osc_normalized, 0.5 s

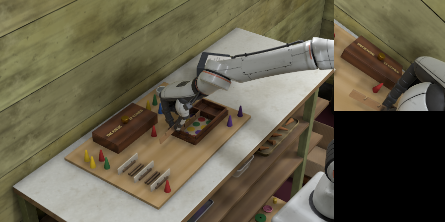R 566 188 83, 8 -4 -100, 100 2 8, 0, tips 21 57 177, 23 77 178, 9 63 91, -14 60 82, -31 58 74. Camera -393 1241 1182, 55 -59 -59, -74 -68 -2

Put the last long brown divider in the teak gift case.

[-0.074, -0.599, 0.003, -0.035, -0.003, 0.013, 1.00, 0.000, 0.000, 0.000, 0.000, 0.000, 0.000, 0.000, 0.000, 0.000, 0.000, 0.000, 0.000, 0.000, 0.000, 0.000]
